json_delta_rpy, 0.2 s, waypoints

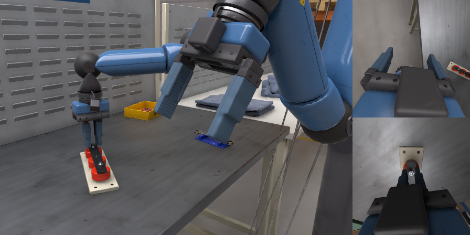R 650 -93 63, 0 0 -100, -89 -46 0, 21. L 444 407 284, 45 24 -86, 53 -85 4, 94. Base. Camera 503 766 391, -11 -95 -28, -99 11 2

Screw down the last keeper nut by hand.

{"right": {"position": {"x": 0.0, "y": 0.1, "z": -0.2}, "rotation": {"roll": 0.0, "pitch": 0.0, "yaw": 28.3}}, "left": {"position": {"x": -0.1, "y": 0.2, "z": -0.1}}}
